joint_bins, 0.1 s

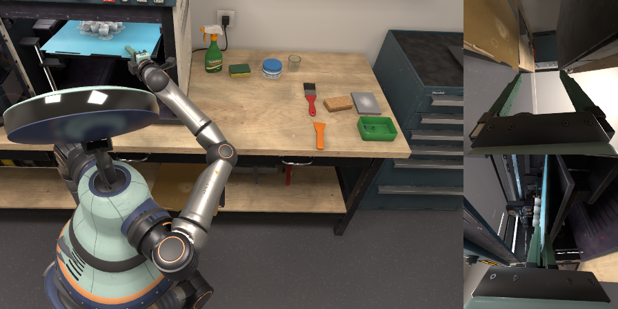R joints 101 -19 -65 72 -119 32 123, 362 368 846, 21 97 -9, -8 -7 -99, 1. L joints 3 40 -99 56 -101 -87 73, 251 278 167, 95 -31 -5, 4 -2 100, 80. Torso joints 115. Camera -155 -569 1488, 50 44 -74, 70 -71 5

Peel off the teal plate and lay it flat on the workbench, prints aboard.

126 132 129 138 120 131 136 0 128 128 128 128 128 128 128 255 128
